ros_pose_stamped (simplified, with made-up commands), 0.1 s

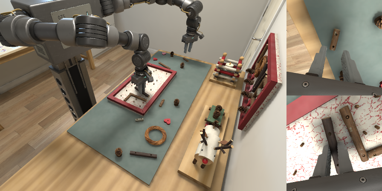R 478 85 48, 0 0 -100, -15 -99 0, 14. L 511 615 92, 0 0 -100, -42 -91 1, 29. Base. Camera 886 -456 630, -44 59 -68, 81 59 0
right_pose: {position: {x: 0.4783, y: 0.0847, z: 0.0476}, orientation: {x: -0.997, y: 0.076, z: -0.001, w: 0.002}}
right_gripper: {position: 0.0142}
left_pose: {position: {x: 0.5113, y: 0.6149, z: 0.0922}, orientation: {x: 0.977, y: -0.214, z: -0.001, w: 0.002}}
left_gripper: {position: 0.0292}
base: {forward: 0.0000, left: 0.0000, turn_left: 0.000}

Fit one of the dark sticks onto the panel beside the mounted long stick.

right_pose: {position: {x: 0.4780, y: 0.0847, z: 0.0423}, orientation: {x: -0.997, y: 0.076, z: -0.001, w: 0.002}}
right_gripper: {position: 0.0000}
left_pose: {position: {x: 0.5114, y: 0.6148, z: 0.0923}, orientation: {x: 0.977, y: -0.214, z: -0.001, w: 0.002}}
